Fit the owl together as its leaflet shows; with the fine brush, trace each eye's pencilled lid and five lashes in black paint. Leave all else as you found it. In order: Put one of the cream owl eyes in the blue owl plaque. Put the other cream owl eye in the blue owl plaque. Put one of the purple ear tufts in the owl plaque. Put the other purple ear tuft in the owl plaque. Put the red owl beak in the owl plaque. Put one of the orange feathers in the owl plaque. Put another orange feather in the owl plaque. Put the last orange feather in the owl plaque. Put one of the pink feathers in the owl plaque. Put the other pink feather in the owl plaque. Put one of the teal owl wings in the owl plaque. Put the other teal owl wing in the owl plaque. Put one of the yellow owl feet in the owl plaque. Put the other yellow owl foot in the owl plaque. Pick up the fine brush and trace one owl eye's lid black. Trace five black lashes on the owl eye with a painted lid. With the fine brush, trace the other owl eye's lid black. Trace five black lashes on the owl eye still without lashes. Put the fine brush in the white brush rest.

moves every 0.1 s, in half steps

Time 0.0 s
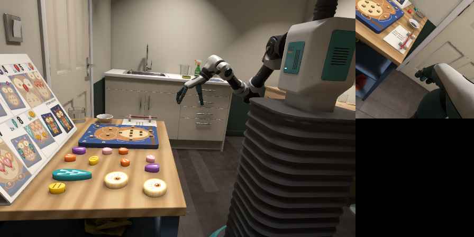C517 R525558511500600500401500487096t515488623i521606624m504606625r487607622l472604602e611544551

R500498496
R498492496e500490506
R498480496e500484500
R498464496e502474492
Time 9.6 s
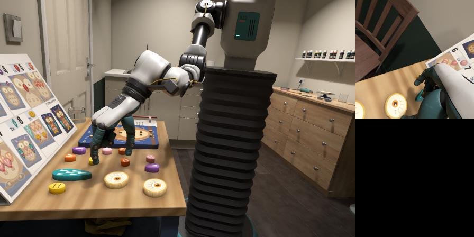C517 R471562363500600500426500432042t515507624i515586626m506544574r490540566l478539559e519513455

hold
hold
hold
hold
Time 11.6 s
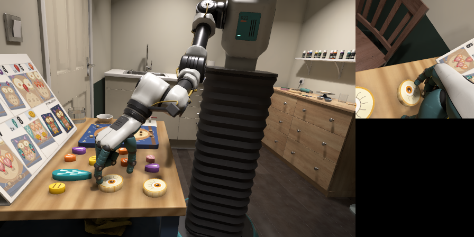C517 R473574364499600499431498428043t515507624i515587625m506544574r490540566l478539559e519515456

R504466502i501501500
R504468502i500499500
hold
hold
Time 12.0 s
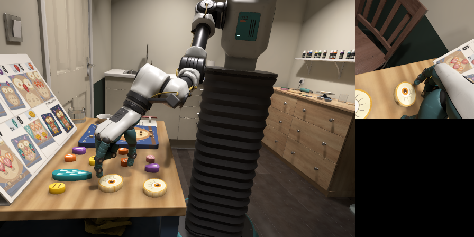C517 R473570364500600500431500428043t515507624i516587626m506544574r490540566l478539559e519515457

R502496502
hold
hold
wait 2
R504494500
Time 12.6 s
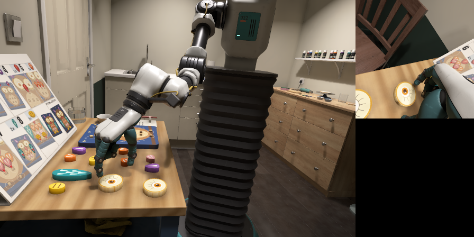C517 R473570364500600500431500428043t515507624i515587626m506544574r490540566l478539559e519515457

hold
hold
hold
R502482502
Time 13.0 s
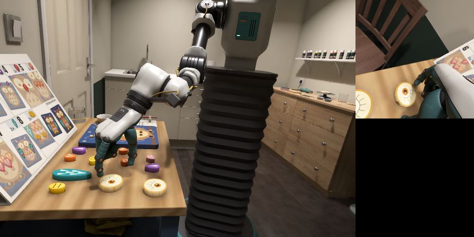C517 R473570364500600500431500428043t515507624i515587626m506544574r490540566l478539559e519515456

R500470498500498500500
R492474488500490500500
R487490480500484500500
R490506484500488500500
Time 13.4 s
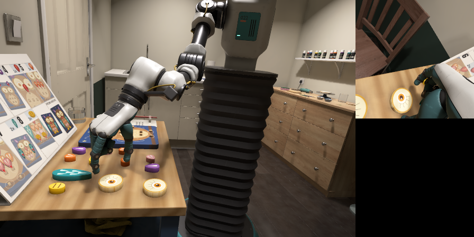C517 R471566361500600500436500423043t515507624i515587626m506544574r490540566l478539559e517512455

R498514494500494500500
R504510502
hold
hold
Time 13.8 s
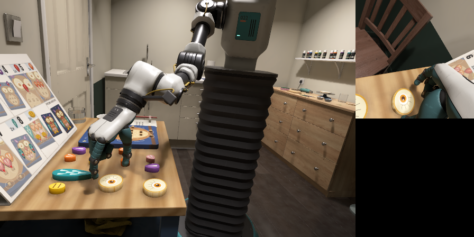C517 R471568361500600500437500422043t515507624i515587626m506544574r490540566l478539559e517511454

R502496502
hold
R502508500
R502526500
R502536502
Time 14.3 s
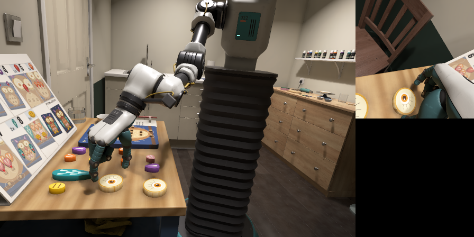C517 R471571361500600500437500422043t515507624i515587626m506544574r490540566l478539559e516510453

R502532502
R502522502
R502514502
R502506502
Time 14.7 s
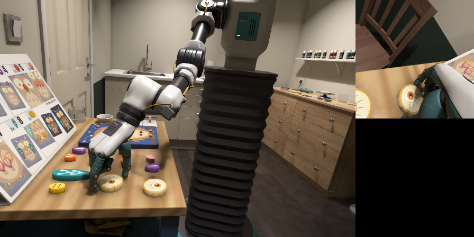C517 R471577361500600500437500422043t515507624i515587626m506544574r490540566l478539559e516508451

hold
hold
R502496502500500500500
R502494502t501503500i500497500m500500499
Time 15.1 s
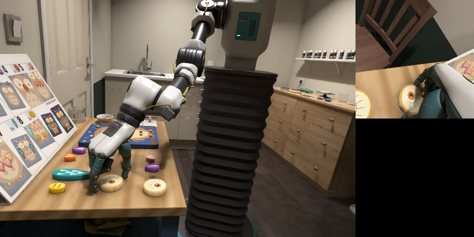C517 R471577360500600500437500422043t515507624i515586626m506544574r490540566l478539559e516508451

R502492502t501509500i500492500m500500497r500501498l501500498
Rt501514499i501487499r500500497
Rt500497500i500503500m500500501r500500501l500500501
Rt499493500i499507500
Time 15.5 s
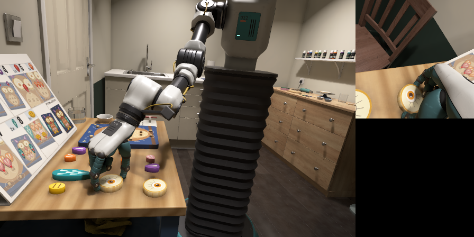C517 R471577360500600500437500422037t515511624i515583626m506544573r490540565l479539559e516509451

R502496502t499492500i499507500
Rt500497500i500502500
hold
Rt500505500i500497500
Rt500505500i500497500
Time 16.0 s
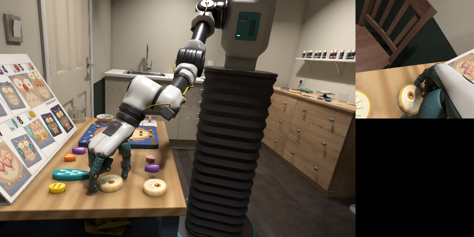C517 R471577360500600500437500422041t515509624i515585626m506544574r490540566l478539560e516508451

Ri500496500
Rt500504500i500496500
Ri500496500
Rt500503500i500496500
Rt500499500i500499500
Rt500504500i500495500m500500499r500500499l501500499
Rt501508499i501492499m500500497r500500497l501500497
hold
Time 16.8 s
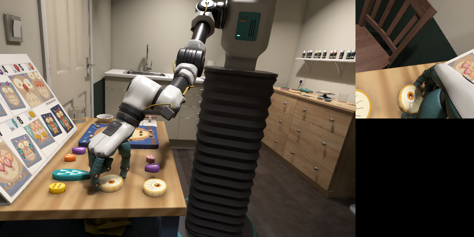C517 R471577360500600500437500422034t515513624i515580626m506544573r490540565l479539559e516508451

R502482502t501510499i501491499m500500497r500500497l501500497
R502456502m500500497r500500497l501500497
R498442514500494500500m500500497r500500497
R491446538500482500500m500500497r500500497l500500498
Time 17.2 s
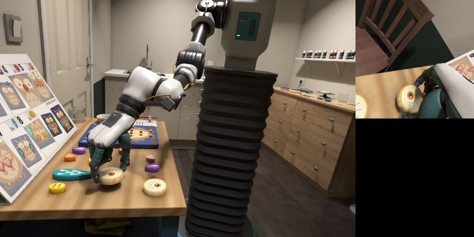C517 R471572360500600500438500422033t515513624i515580625m506544569r491540562l480539555e516512454

R482456560500472500500
R474472585500458500500m500500497r500500497l500500498
R467488603500446500500
R463498615500440500500m500500497r499501498l500501498
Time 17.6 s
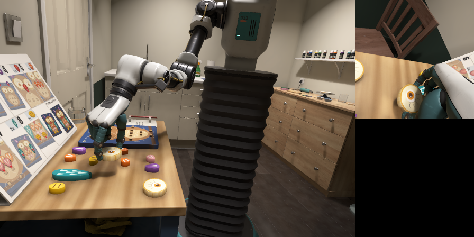C517 R465565377500600500462500408033t515513624i515580625m506544565r491540558l479539553e508523471

R463496615500438500500
R465496615500438500500
R465496615500438500500m500501499r500501499l500501499
R463496615500440498500
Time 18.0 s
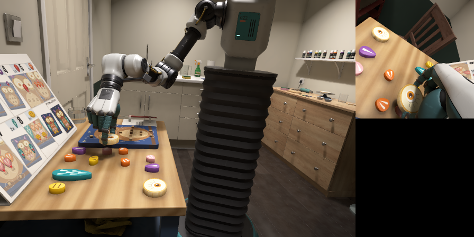C517 R458565397499600499499499400033t515513624i515580625m506544564r490541557l479540552e489525496

R463496613502440498500
R465498609502444498500r500502499l500501500
R469502593500452498500
R478510561500468498500
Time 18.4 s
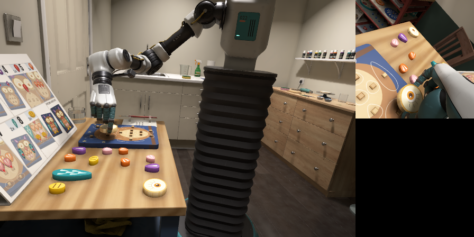C517 R451565419499600500538500408034t515513624i515580625m506545563r490542556l478542551e471512515

R489518528
R498514506500496500500
R500504500500500500500
hold
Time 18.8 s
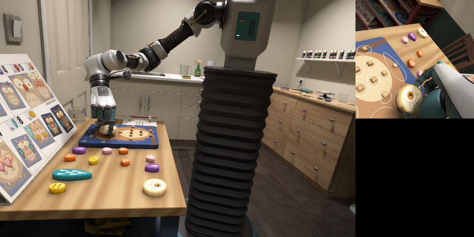C517 R449568425500600500548500412034t515513624i515580625m506545563r490543556l478542551e469511516

hold
hold
R502502498500502500500
R502508498500504500500
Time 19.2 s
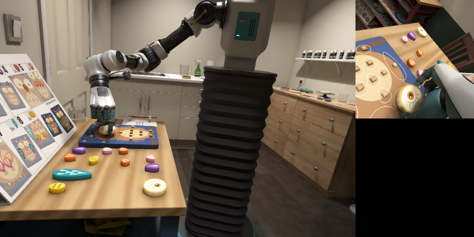C517 R448569425500600500548500412034t515513624i515580625m506545563r490543556l478542551e470511516

R502510498
R502508500
R502506500
R502506500
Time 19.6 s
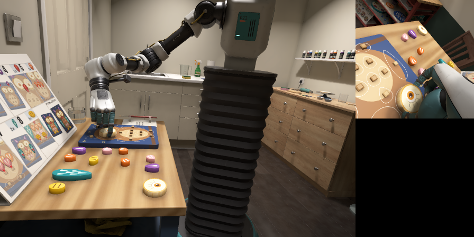C517 R449571424500600500546500411034t515513624i515580625m506545563r490543556l478542551e471512515

R502504500
R502502500
R502500500
hold
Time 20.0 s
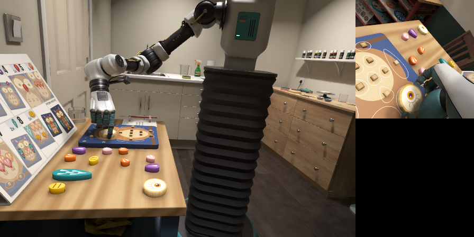C517 R449572424500600500546500411034t515513624i515580625m506545563r490543556l478542551e471513515

hold
Rt500507500i500493500
Rt500502500i500498500
Rt500499500i500501500
Rt500497500i500503500
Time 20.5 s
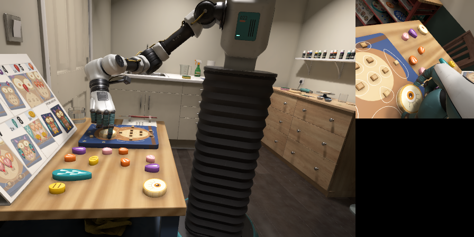C517 R449572424500600500546500411036t515512624i515581626m506545563r490543556l478542551e471513515

Rt500496500i500504500
hold
Ri500502500m500499504r500498504l500499503
Rm500500506r500499504
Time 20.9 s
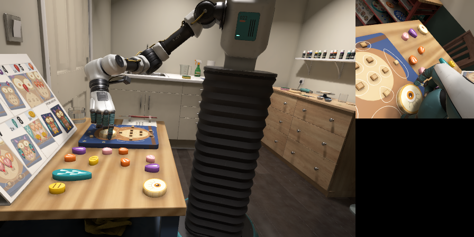C517 R448572424500600500546500411041t515509624i515585626m506544565r490542558l478541552e471513515

R504492500i500501500m500500506r500498507l501498506
R504474500500502500500m500500506l500499503
R508456492500506500500m500499505r500499505l500500503
R527458467500520500500m500499504r500500502l500500502
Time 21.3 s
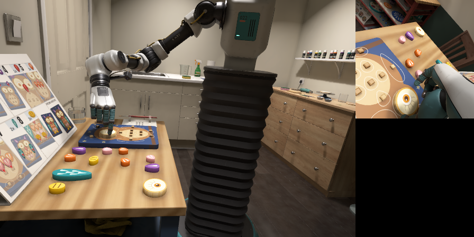C517 R449567423500600500544500410041t515508624i515585626m506544573r490540565l478540557e470511516

R548474435500536500500r500500502
R564488414500548500500l501499502
R571494406500554500500
R573496402500556500500
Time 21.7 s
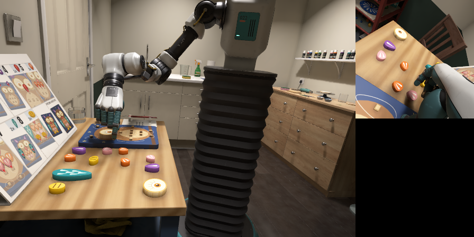C517 R460565409501600500516500401041t515508624i515585626m506543574r490540566l479539559e483523506

R571498404500556502500
R569498406500554502500
R569498406500554502500
R571498404500556500500
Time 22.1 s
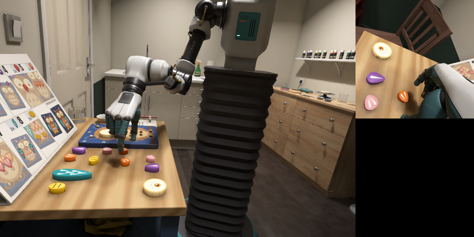C517 R475565387501600500473500404041t515508624i515585626m506543574r490540566l479539559e508531485

R573498404500556502500
R573498406500554502500
R573498406500554502500
R566498414500550502500
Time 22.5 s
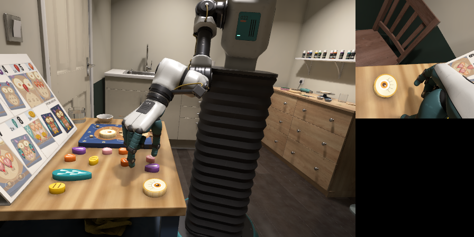C517 R488565370501600500442500418041t515508624i515585626m506543574r490540566l479539559e528524465

R558500426500542502500
R539510451500528500500
R521518477498514500500
R506516498
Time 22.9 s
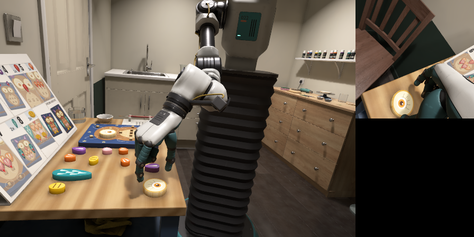C517 R496568359500600500426500433041t515508624i515585626m506543574r490540566l479539559e533514454

hold
R502496502500500500500
hold
hold
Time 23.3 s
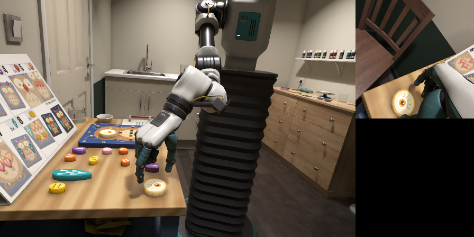C517 R496569359500600500426500433041t515508624i515585626m506543574r490540566l479539559e533514454

R502516502500492500500t500499500i500501500
R504534504500486502500
R502540506500488502500
R502530504
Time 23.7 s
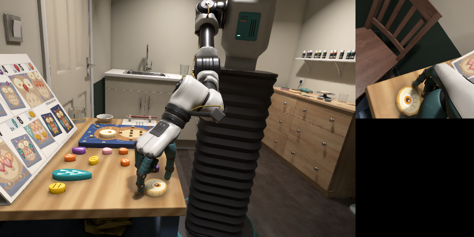C517 R496575359500600500431500428042t515508624i515586626m506543574r490540566l479539559e532514454

R502516502
hold
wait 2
Rt500504500i500496500
hold
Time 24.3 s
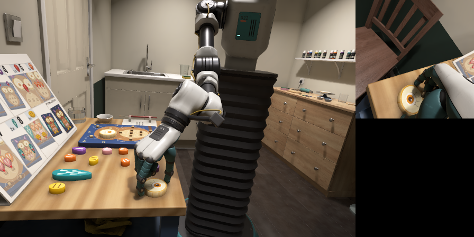C517 R497577359500600500431500428039t515509624i515584626m506543574r490540566l479539559e532514454

Rt500504500i500496500
Rt500504500i500496500
Ri500496500
Rt500499500i500499500
Rt500503500i500496500
Rt500508499i500492499m500500497r500500497l500500498
R502492502i501492499l501500497
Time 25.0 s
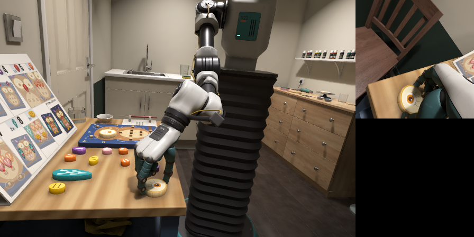C517 R497577359500600500431500428034t515512624i515580626m506543573r490540565l479539559e532514454

R502472502t500510499i501491499m500500497r500500497
R500452506i501491499m500500497r500500497l501501497
R491440520500498500500m500500497r500500497
R479442539500496500500m500500497r500500497l500500498
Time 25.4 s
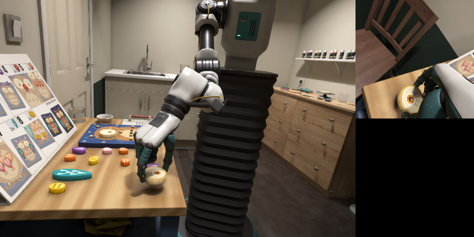C517 R496570361500600500431500427033t515513624i515579625m506544569r490540561l479540555e533516456

R462460565500494500500t501510499m500500497r500500497l500500498
R450482585500494500500
R445496597502494500500m500500497r500501498l500501498
R443496597500494500500
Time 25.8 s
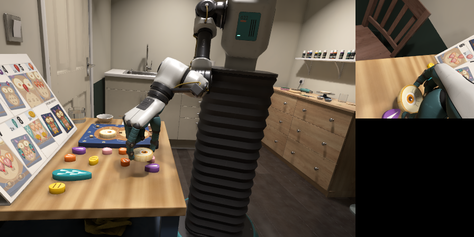C517 R486565376500600500434499425033t515513624i515579625m506544566r491540558l479540553e529527470

R445496595500494500500
R445496593502492500500m500501498r499501499l500501499
R445496593502492500500
R443498595500494500500
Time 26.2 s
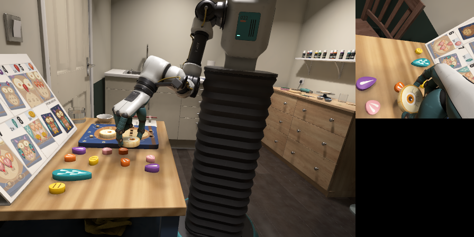C517 R473565397500600500439500421034t515513624i515579625m506545563r490542557l478541551e518534487

R443498597500494500500r500501499
R443498597500494500500
R443496595500492500500
R443496595500492500500
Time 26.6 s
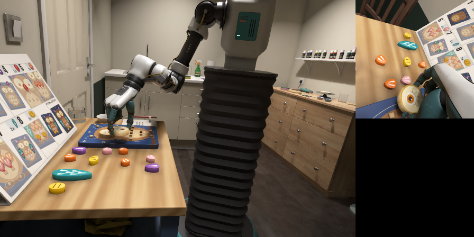C517 R462565414500600499442499419034t515513624i515579625m506545563r490542556l478542551e501533509

R443496595500494500500
R445498593500494500500
R450500585500494500500
R458502573502494500500
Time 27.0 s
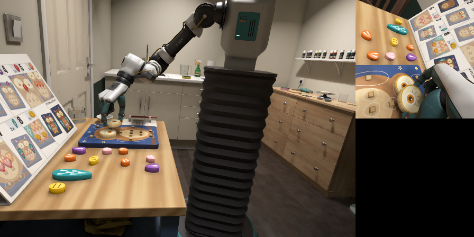C517 R449565435500600499446499416034t515513624i515579625m506545563r490542556l478542551e479517533

R475510545502496498500
R490516518
R500514502
R502504498
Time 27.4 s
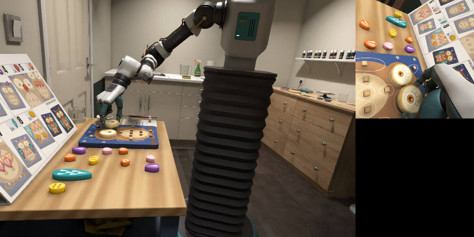C517 R447568439501600500447500415034t515513624i515579625m506545563r490542556l478542551e473509539

hold
hold
hold
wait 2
R500498496
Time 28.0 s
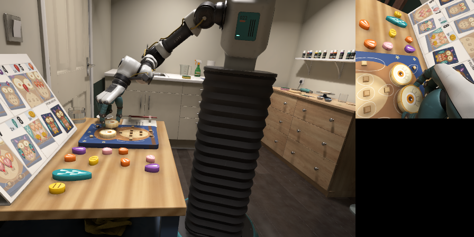C517 R447568439500600500447500415034t515513624i515579625m506545563r490542556l478542551e473509539

hold
hold
hold
R502504500
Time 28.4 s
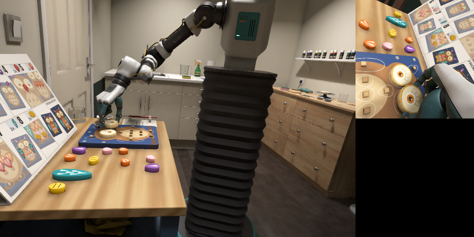C517 R447568439500600500447500415034t515513624i515579625m506545563r490542556l478542551e473509539

R502510500
R502512498
R504510498
R502508498
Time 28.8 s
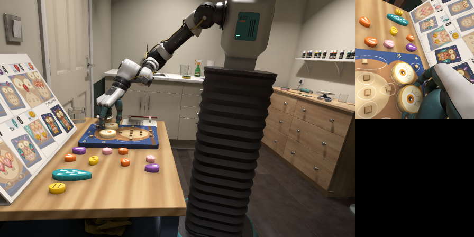C517 R447571439500600500447500415034t515513624i515579625m506545563r490542556l478542551e475512538

R502506500500502502500
R502504498
R502502498
hold
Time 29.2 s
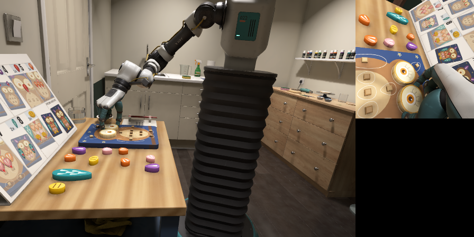C517 R447572439500600500447500416034t515513624i515579625m506545563r490542556l478542551e477514538

hold
R502498500t501507500i501493500
Rt500502500i500498500
R504498500t500499500i500501500
R504496500t500497500i500503500
R504484500t500495500i500504500
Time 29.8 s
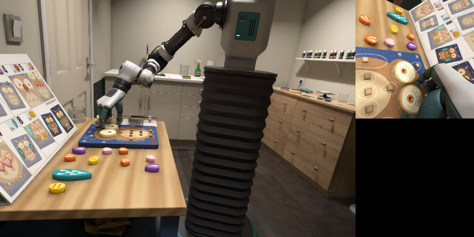C517 R447572439500600500447500415036t515511624i515581626m506545563r490542556l478542551e477513538

R502472500t500496500
R500464498t500498500i500503500m500499503r500499502l500499501
R502466498m500499507r500497503l501497503
R502476500i500501500m500499508r500499506l500498505
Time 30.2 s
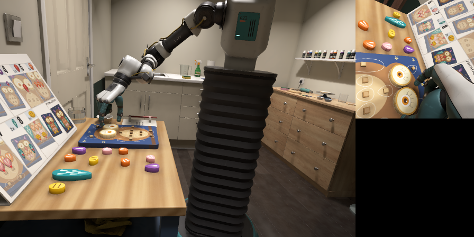C517 R447567439500600500447500415041t515508624i515585626m506544565r490541557l478541552e472508539

Rm500500506r500499504
Rm500500504r500500503l500500502
Rm500500503r500500502l501500502
R502498498r500500502
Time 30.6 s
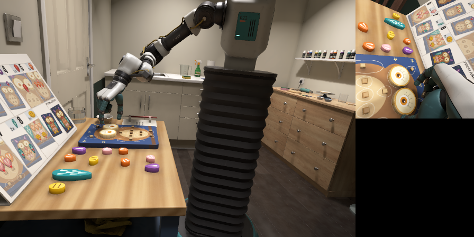C517 R447565439500600500447500415041t515508624i515585626m506543573r490540563l478539557e471506540

R498498488500498500500t500512500i500489500r500500503l500500503
R495498470500496500500l500500502
R487498446500494500500t500511500i500489500
R484496422500492500500t500502500i500497500
